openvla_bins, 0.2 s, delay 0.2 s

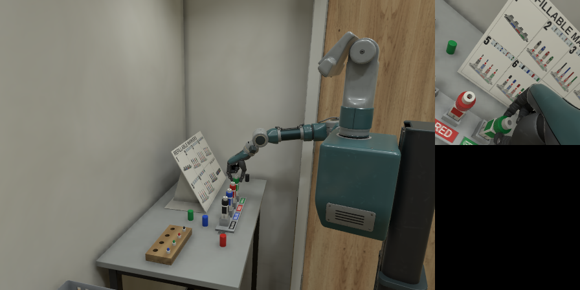R 83 154 1367, 1 96 26, -97 -5 24, 15, tips 17 25 124, 15 64 125, 7 45 69, -10 41 61, -22 41 56. Base. Camera 617, 1 -97 -26

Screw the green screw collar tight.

128 128 128 128 128 128 32 119 132 128 138 124 128 128 128 128 128 128 128 128 128 128 128 128 128
